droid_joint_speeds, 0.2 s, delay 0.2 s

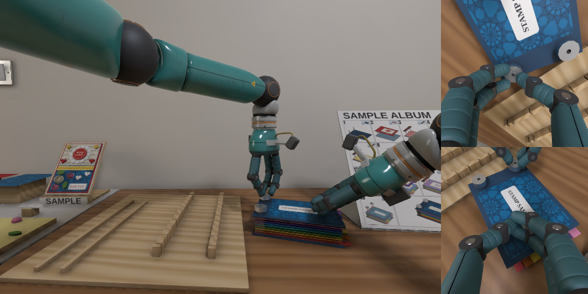R joints 80 13 -24 64 67 -68 47, 625 134 64, 14 76 -63, 98 -18 1, 0, tips 0 -5 145, 12 4 147, -12 3 145. L joints 106 54 -81 58 -83 83 -164, 653 267 68, 1 -1 -100, -98 17 -1, 6, tips 0 10 143, 12 -14 146, -12 -13 146. Torso joints 400. Base. Head 36 4. Camera 172 53 212, 81 58 -8, 58 -81 0

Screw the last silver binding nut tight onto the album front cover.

[0.00, 0.00, 0.00, -0.01, 0.00, 0.00, -0.01, 1.00, 0.000, 0.000, 0.000, 0.000, 0.000, 0.000, 0.000, 0.000, 0.000, 0.02, -0.01, 0.00, -0.04, 0.02, 0.03, 0.51, 0.72, 0.000, 0.031, 0.007, 0.000, -0.023, 0.007, 0.000, -0.023, 0.006, 0.000, 0.000, 0.000, 0.00, 0.00, 0.00]
